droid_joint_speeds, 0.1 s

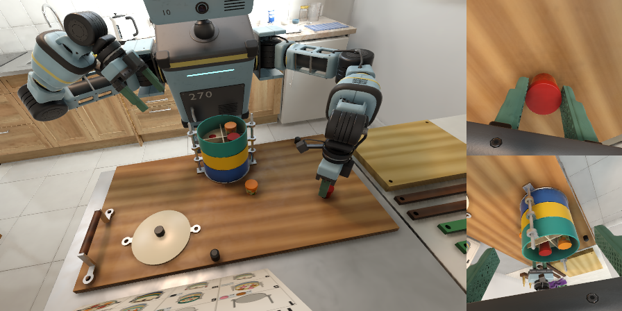R joints 113 58 -41 131 -63 93 -172, 352 -184 1139, 16 50 -85, -95 30 0, 110. L joints 121 39 -96 78 93 -86 85, 600 264 905, 0 0 -100, -71 70 0, 37. Torso joints 392. Base. Camera 973 -30 1410, -75 8 -66, 16 98 -7

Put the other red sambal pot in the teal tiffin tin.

[-0.05, 0.02, -0.01, 0.02, -0.02, -0.03, -0.02, 0.00, 0.36, -0.01, -0.17, 0.02, 0.28, -0.13, 0.00, 0.69, 0.012, 0.000, 0.000, 0.00]
